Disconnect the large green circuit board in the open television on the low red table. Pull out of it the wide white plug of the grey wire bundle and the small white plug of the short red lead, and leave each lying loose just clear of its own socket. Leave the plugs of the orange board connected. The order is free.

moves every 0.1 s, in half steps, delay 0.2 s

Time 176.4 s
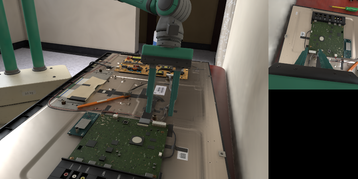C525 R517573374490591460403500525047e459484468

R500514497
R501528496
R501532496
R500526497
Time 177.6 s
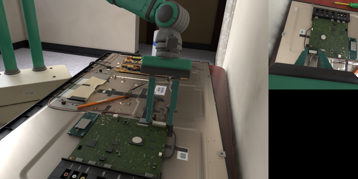C525 R518580374490591460403500524047e458486466

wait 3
R499498496
R499494496
R499492496
R499488496
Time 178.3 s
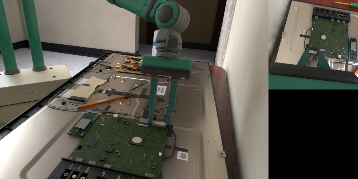C525 R518580373490591461403500524036e458486465

R499486496
R499490496
hold
hold
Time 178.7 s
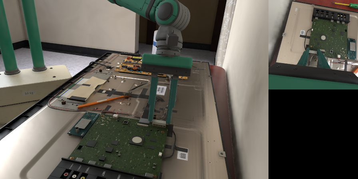C525 R518579373490592461403500524036e458485466

hold
R506498503
R516498510
R524500518
R528504525500500500500
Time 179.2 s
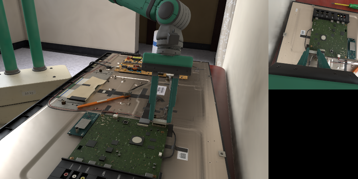C525 R519578374490591460403500524036e458485466

R527510527
R520516525
R511516520
R506512514
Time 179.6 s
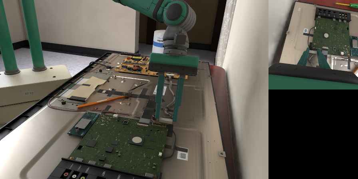C525 R523580376489590458403500525036e460484465

R506508511
hold
hold
hold
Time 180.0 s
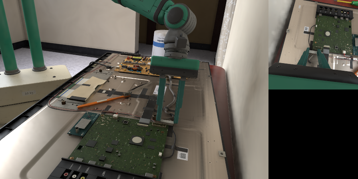C525 R524582377490590459403500525036e461484465

R500500500500500500500
hold
hold
hold
R500500500500500500500
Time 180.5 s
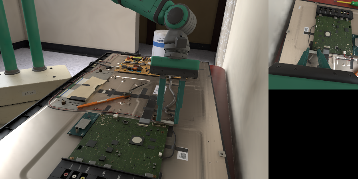C525 R524582377490590458403501525036e461484464

hold
hold
hold
R501500504501500501510
R501500504501500501506
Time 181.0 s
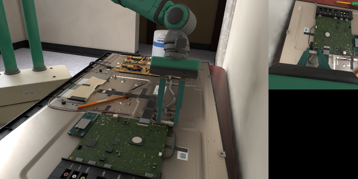C525 R524582376490590458403501525036e461485464

hold
R500492506504498499500
R503478511506498500500
R493460513503498500500
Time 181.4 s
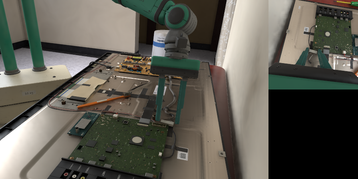C525 R524581377489590458403500525042e461484464

R476444507500500500493
R449452506500500500500
R422478507503500500494
R405496507
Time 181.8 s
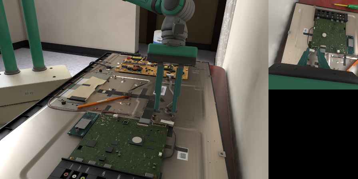C525 R521572379491591460403501524035e459482470

R402500507503500500500
R405504507
R412510506503502503500
R429514506
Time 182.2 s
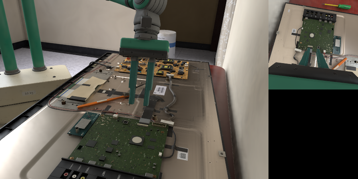C525 R504571381492592462403501524029e446485479

R451514504501502501497
R473510501501500501497
R489504500
hold
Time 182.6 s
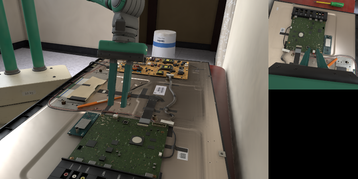C525 R488573382491592463403501524026e437486483

hold
hold
R499514499
R499528496
R497530494
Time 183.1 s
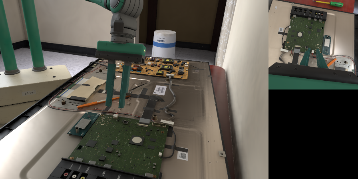C525 R487574382491593463403500524026e436486483

R499524496
R501516499
R500510500
hold
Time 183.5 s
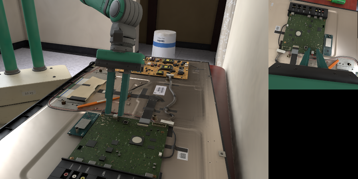C525 R487580381490592463403500524026e436488481

hold
R500500500500500500474
hold
hold
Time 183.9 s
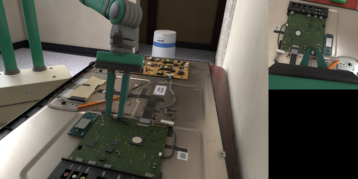C525 R487581381491593463403500524026e436488481

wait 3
R500498500
R500494500
R500492500
R499490501
R500494500
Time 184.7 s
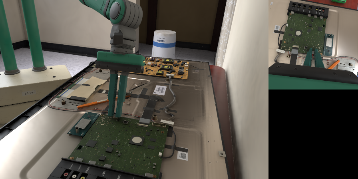C525 R487580381491592463403500524011e436488481

R500494500
hold
hold
hold
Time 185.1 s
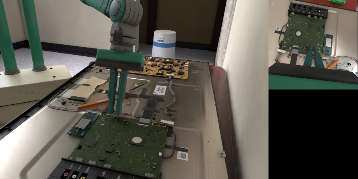C525 R487579381490593463403499524011e436488481

R501500513499492499500
R504500527499482499500
R503500537500476500500
R503504540501474501500
R503508534501478501500
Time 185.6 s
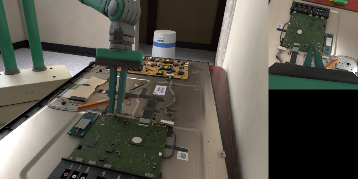C525 R487579384494592462402501518011e432488483

R503510523500484500500
R503508514
R503508508501498499500
hold
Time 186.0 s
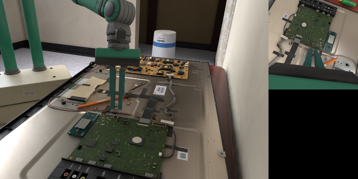C525 R487580390499592461400500501011e424488486

hold
hold
R500500500500500500500
hold
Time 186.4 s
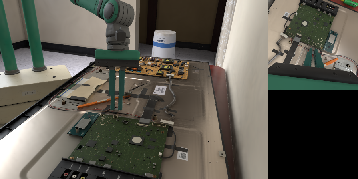C525 R487581391500592461400500500011e424489486

hold
hold
R500500500500500500500
hold
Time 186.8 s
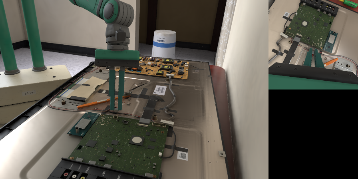C525 R487581391499592460400499500011e423489486

hold
hold
hold
R501500501501500499510
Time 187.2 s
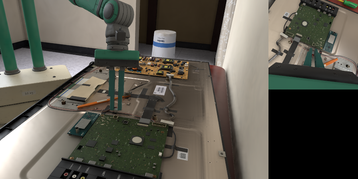C525 R487581391499592460400499499011e423489486

R501500501501500499508
R500500500500502500500
hold
R501492501501502499500
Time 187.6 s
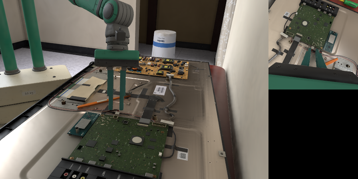C525 R487581391500592460400499499019e423489486

R501480504504502499500
R496462507503500500510
R487446507
R476434513500500500522
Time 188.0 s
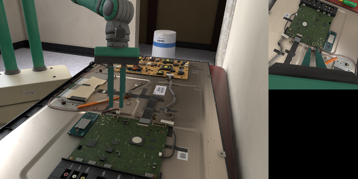C525 R487578391500592462400500501019e424488487

R466426514
R460426514500500500517
R460434511
R467446510499500501507
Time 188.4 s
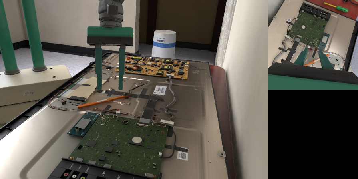C525 R482563394501592462400501500064e420484493

R476460507500502503500
R486478503
R496492501
R500498500
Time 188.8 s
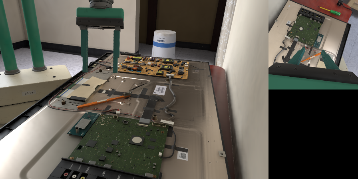C525 R475553396500592462400500500074e416479499

hold
hold
hold
hold
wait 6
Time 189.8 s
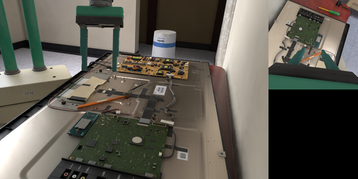C525 R475552396499592462400500501074e416479499

hold
R500500500
hold
hold
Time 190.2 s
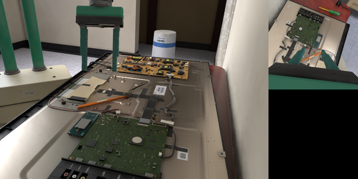C525 R475552396499592462400500500074e416479500

hold
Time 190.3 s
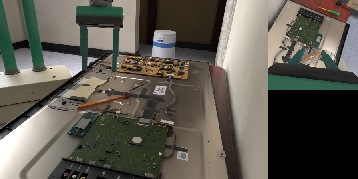C525 R475552397499592462400500500074e416479500

hold
hold
hold
hold
hold
R500500500
done
